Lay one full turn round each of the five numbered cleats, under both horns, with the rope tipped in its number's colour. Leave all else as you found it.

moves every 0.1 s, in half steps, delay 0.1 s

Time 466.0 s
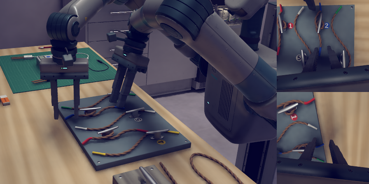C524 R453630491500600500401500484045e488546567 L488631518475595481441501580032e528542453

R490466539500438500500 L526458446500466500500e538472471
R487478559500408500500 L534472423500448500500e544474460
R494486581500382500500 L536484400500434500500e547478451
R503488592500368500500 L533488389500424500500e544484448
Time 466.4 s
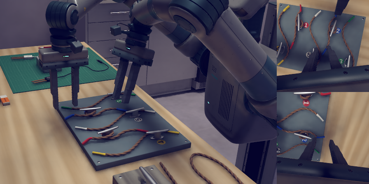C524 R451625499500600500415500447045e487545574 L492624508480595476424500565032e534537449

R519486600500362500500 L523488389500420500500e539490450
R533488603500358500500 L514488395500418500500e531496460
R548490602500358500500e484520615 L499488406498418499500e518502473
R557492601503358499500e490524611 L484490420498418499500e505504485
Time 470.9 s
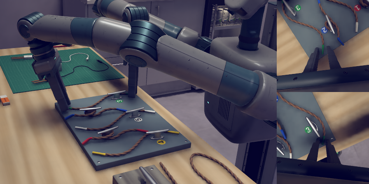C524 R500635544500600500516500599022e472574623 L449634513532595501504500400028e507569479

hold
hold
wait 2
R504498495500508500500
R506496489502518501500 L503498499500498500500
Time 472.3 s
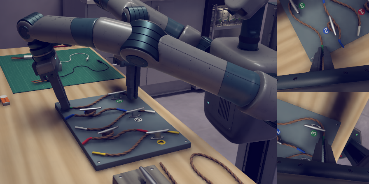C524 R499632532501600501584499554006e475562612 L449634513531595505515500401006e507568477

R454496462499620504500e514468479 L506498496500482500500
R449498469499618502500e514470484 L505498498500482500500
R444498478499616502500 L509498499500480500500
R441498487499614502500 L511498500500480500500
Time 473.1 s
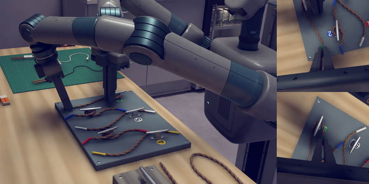C524 R481632524501600500567499426006e480552608 L451634513529595512538500407006e510563470

R460496554501598503500 L526498509500486500500
R470498561501594503500 L528496510502488501500
R482498568501590503500 L532496511
R496498571502588501500e532478558 L537496515500494500500
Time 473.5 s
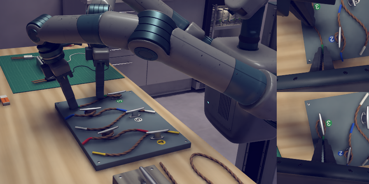C524 R473632533501600500513500401006e483549616 L455634515527595514547500411006e512559466

R510498572500586500500e537476558 L541494517
R525498573500582500500 L543492517500496500500
R540498567502578501500 L543492517
R555500560503576499500 L543492515501496498500
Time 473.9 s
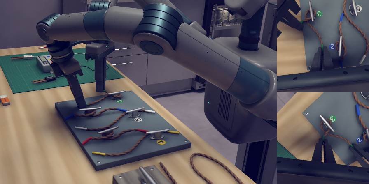C524 R473632545500600499461499408006e490544627 L461633518527595515549500413006e516554464

R569500546503574499500e530488540 L547492510501494498500
R577502534503574499500e527488531 L550490503500490500500
R582502519503570499500 L548490496502488501500
R585502505501566498500 L546492491502486501500
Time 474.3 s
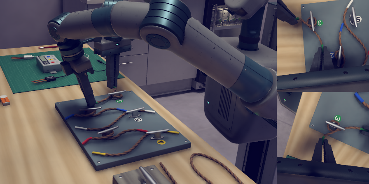C524 R483632554500600499424499435007e497541635 L469632520527595516552500415006e520550461

R581502493501560498500 L541494487501486498500
R574502484501552498500 L538498488500486500500e524476479
R560504481501542498500 L532498488500486500500
R550504480501532498500 L529498489500488500500
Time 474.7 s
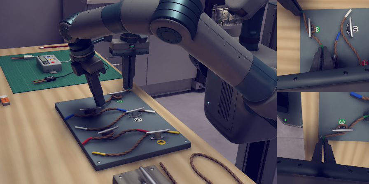C524 R497633554499600499406499467007e503534633 L476632518525595519559500420006e525545456

R536502483501522498500e522468463 L522496491500490500500
R524500487501514498500e525468466
R517500493e519478477 L496498501
R511500498501502498500 L478498507500504500500
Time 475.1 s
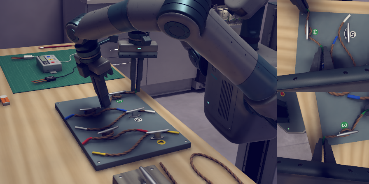C524 R503634551499600499401499484007e508527627 L480632517524595521564501423006e528541453

R507500498 L460500517500508500500
R503500499 L452504527500510500500
R501500496 L454508533500510500500
R499500496 L463514531500508500500
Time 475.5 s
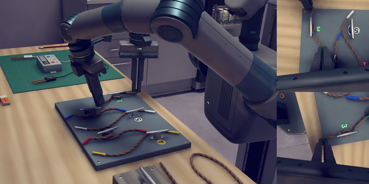C524 R503634550499600499401499486007e509526625 L474632519525595520562500421006e524545457

L478510520
L491506507
hold
hold
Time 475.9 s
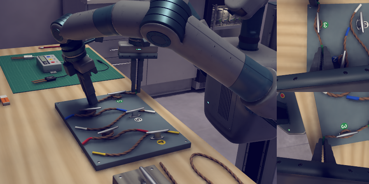C524 R503634550500600500401500485007e509526625 L469634524526595519559500419006e519550463

hold
R503498499500500500539 L503498499500500500526
hold
hold
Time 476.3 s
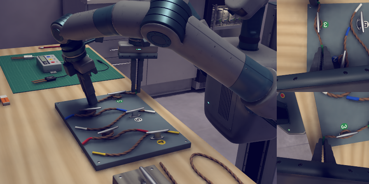C524 R503634550500600500401500485015e509526625 L469634524525595519559500419009e519550463

hold
R501494498 L503496499
R503480499 L503482499
R503464499500496500500 L503464499
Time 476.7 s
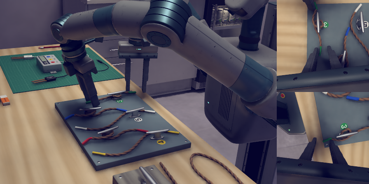C524 R503633550500600500401500485046e509526625 L469634523526595519559500419032e519550463

R504454495500486500500 L502448494499502502500
R505454491500468500500 L501444490499504502500
R509466482500438500500 L501456479500508500500
R512478472500408500500 L501474468500514500500
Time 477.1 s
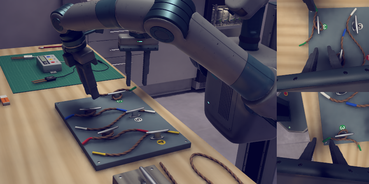C524 R503626549500600499404500474046e510526627 L469626523525595518558500418032e521547463

R515486465502384501500 L498486459500518500500
R517488459500368500500 L497488454500520500500
R519488458500362500500e437544467 L500488453500520500500e498506487
R519490458500358500500e439544463 L500488453500520500500
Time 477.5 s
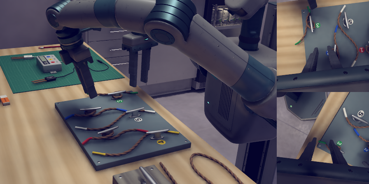C524 R505624543500600500443500418046e501532625 L468623516527595516549500413032e521547460

R519490458500358500500e443544458 L500488451500520500500
R519492458500358500500e441550456 L500490451500520500500
R517494457500358500500e442552454 L500494451500520500500
R517496457500358500477e444552450 L500496453500520500496
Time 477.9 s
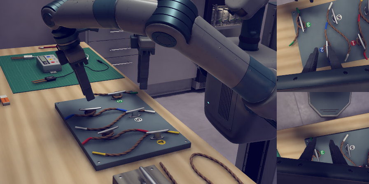C524 R508622536500600500525500403046e492539618 L467621508529595512538501407032e522548457

R517498459501358498500e447554447 L498496453500520500500
R519500460501358498500e448556443 L498498453498520499500
R519502460501358498500e451558442 L498500453498520499500
R519504460498358499500e454562439 L500502453500520500500
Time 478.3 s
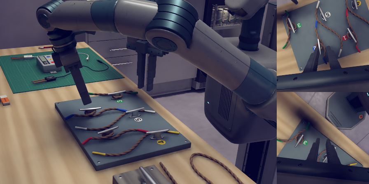C524 R511622529500600501590500456023e483548609 L467621499530595509527500404028e522549454

R519506460498358499500e459562436 L500504453500520500500
R517506457500358500500e462564433 L500506453500520500500
R517508457500358500500e465566430 L500508453500520500500
R517508459500358500500e469566432 L500508453499520502500
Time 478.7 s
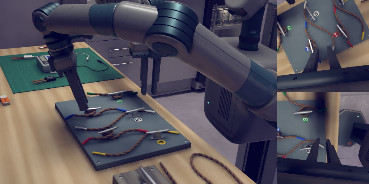C524 R513623522500600500592500540023e476558598 L466622491531595505514501401028e522551451

R518510462500366500500e472564435 L499508455499520502500
R517508466500378500500e479560439 L499508461498518499500
R514508473500406500500e485548454 L500506470498514499500
R508504484500436500500 L501504479500508500500
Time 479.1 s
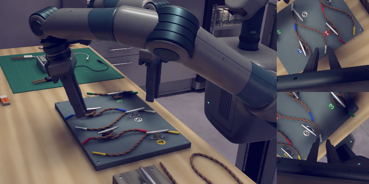C524 R516625515500600500536500593023e471568586 L466624484531595501503500400028e522552447

R505502491500466500500
L503500497500502500500
L502498501
hold
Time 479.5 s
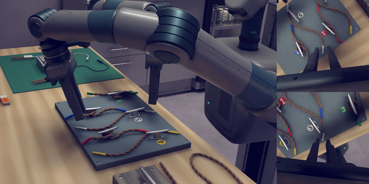C524 R517625513500600500516500599023e470572582 L466624482531595501500500400028e522553446

hold
hold
hold
R501498503 L501498503
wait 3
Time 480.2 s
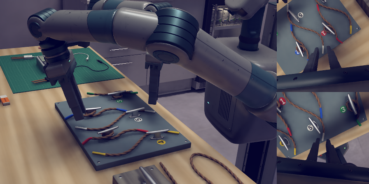C524 R517625513500600500516500599023e470572582 L465624482532595500500500400028e522553447

hold
R500518500 L501518503500496500500
R498536499 L499536504500492500500
R497548501 L499548502
R499544502 L500544500
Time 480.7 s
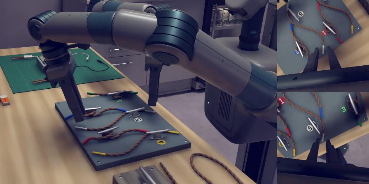C524 R517628513500600500516500599023e469574582 L465627482532595501502500400028e521555446

R501532503 L502532501
R504520501 L504520501
hold
hold
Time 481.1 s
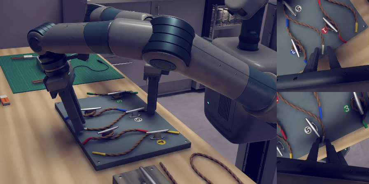C524 R516634513500600500516500599023e468578581 L465634482532595501504500400028e520557445

L502500501
R502498501500500500478 L502498501500500500472
hold
L502498501
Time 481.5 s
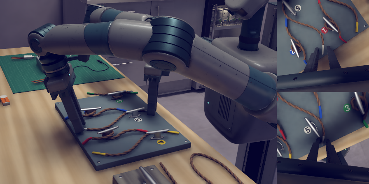C524 R516635513500600500516500599023e468579581 L465634482532595501504500400014e520558445

hold
hold
hold
hold
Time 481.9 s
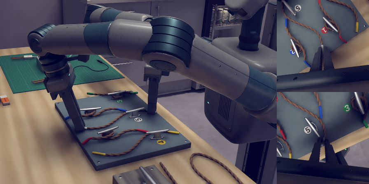C524 R516635514500600500516500599007e468579581 L465634482532595501504500400006e520558445

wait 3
R504498495500508500500 L502498501499498502500
R505496491500518500500
R509492480500538500500 L502498501500494500500
R510488472500556500500 L502498501500492500500
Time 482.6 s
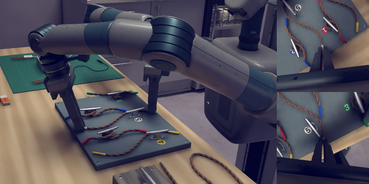C524 R516635513500600500520500598007e468578581 L465634482531595501504500400006e520557444

R507486458500580500500e520458475 L502498501500488500500
R500488447499600502500e525450473 L503498499500486500500
R489492443499614502500e525452473 L503498499500484500500
R478494443499620502500e523458478 L503498499500484500500
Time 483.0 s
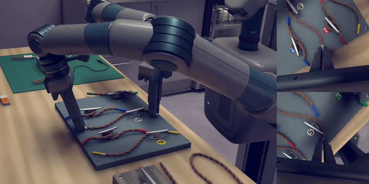C524 R517633506500600501559499580007e471571576 L465634482531595503510500401006e520557444

R465496449497622501500e519464488 L503498499500484500500
R458496457497622501500e517466493 L502498501500482500500
R453498466497622501500e515470499 L503498499500482500500
R448496473499620502500e515470501 L504498499499482502500
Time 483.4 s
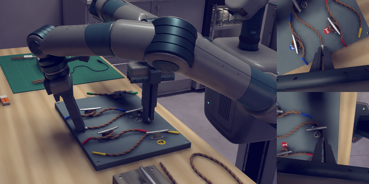C524 R512632497500600501598499520007e475564573 L465634482531595507520500402006e521557443

R443498480499616502500e513474507 L508498501499480502500
R440496489499612502500e512474513 L511496504500480500500
R438496501499610502500 L515498505500478500500
R437496516499608502500 L517498506500478500500
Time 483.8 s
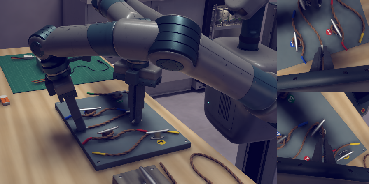C524 R502632493501600501587500451007e478558574 L466634482530595510532500405006e523556441

R441496530499604502500 L520498509500480500500e511504474
R447496543499600502500 L524498511500482500500e510506472
R458496553499598502500 L526498511500486500500
R469496563499596502500 L526498511500490500500
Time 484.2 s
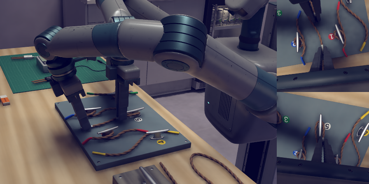C524 R492632497501600500541500409007e479554580 L469634483528595513543500410006e526555437

R483498570499592502500 L531496515500494500500
R495498575499588502500 L534496518500496500500
R508498577502584501500 L540494519500496500500
R522500576502582501500e532458560 L542492519500496500500
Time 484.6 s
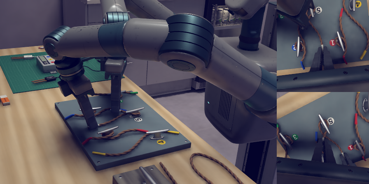C524 R488632508501600499485499401007e482548592 L474634485527595515548500412006e528553434

R540500572502578501500e539454552 L542492519500496500500
R554500564502576501500e543450541 L543492517500494500500
R568500552503574499500e546450525 L545492512502492501500
R578502538503572499500 L549490505502490501500
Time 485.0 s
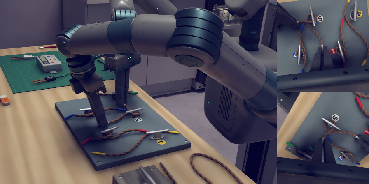C524 R493632520500600499441499419007e488540602 L481633489527595515550500413006e532550432

R584502521503570499500 L547492498501488498500
R587502508503566499500e568434469 L545492493501488498500
R582502497501560498500e580430454 L539496491500486500500
R574504488501550498500e599424442 L538498488500486500500
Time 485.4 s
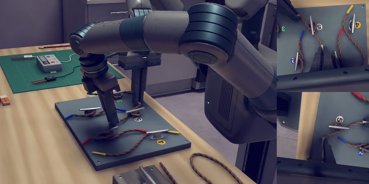C524 R506633524499600499412499452007e499529601 L489632489526595518556500417006e538547428

R563504484501540498500e604430435 L534496489500486500500
R549504481501532498500e599442436 L529498491500488500500
R535502485501524498500e573462450 L519498494500490500500
R526502492501514498500e546480466 L511498498
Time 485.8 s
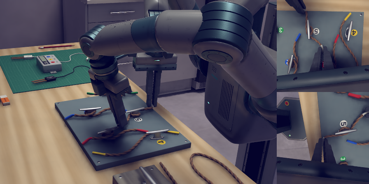C524 R517633521499600499402499478007e517516591 L495632487524595520563501422006e544544424

R517502500501506498500 L495498502498500499500
R514502503 L478498509498504499500
R509500503 L461500520498508499500
R506500502 L451502529500510500500
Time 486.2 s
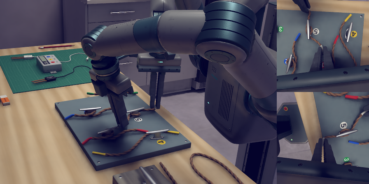C524 R519634519498600499401498486007e524513587 L494632487524595520564500423006e544544424

R504500501 L454508534500510500500
R502500501 L461512533500508500500
L477510522
L490506511
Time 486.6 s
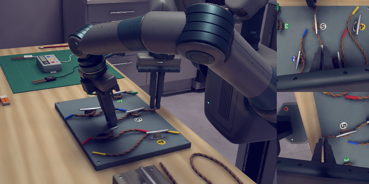C524 R519634519499600499401499486007e524513587 L486633492526595519560500420006e535547430

hold
R504500499
hold
R504500501501498498538 L502498501499500502526
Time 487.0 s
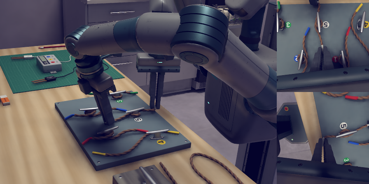C524 R519634519499600499401499486007e524513587 L485634493526595519559500419006e534548432

hold
hold
hold
R502496501 L502496501
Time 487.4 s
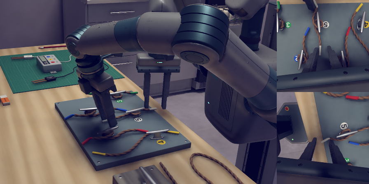C524 R519634519500600500401500485045e523514586 L485634493525595519559500419032e534548432

R502482501 L502480501e502492507
R502464501500496500500 L502462501e506486508
R503454497500486500500 L503448499500502500500e510482508
R506454494500470500500 L503446492500504500500e509486503
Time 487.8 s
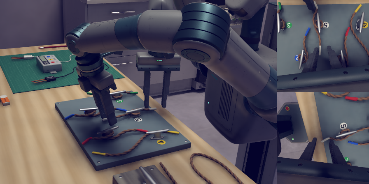C524 R519631519500600500401500484045e523513588 L484632493525595519559500419032e535547432

R508468484500438500500 L499458480500508500500e507494498
R511478474500408500500 L498474470500514500500
R514486467500382500500 L499486461500518500500
R515488463500368500500 L498488457500520500500
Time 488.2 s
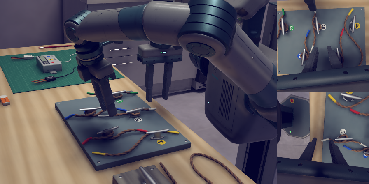C524 R520625517500600500411500454045e518516591 L484624490526595517555500417032e537545432

R516488461500362500500 L500488453500520500500
R519490460500360500500 L500486453500520500500
R519492460500358500500 L499490455500520500500
R519492460500358500500 L499492455498520499500
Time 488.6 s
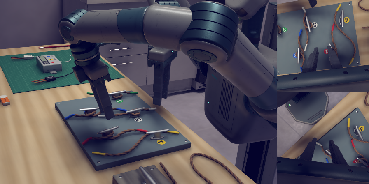C524 R523623510500600500472500404045e504526587 L484622482528595515545501411032e538546429

R517494459498358499500e438568453 L499494455498520499500
R516496461498358499477 L499494455498520499496
R518498462498358499500 L499496455500520500500
R518500462500358500500 L499498455500520500500
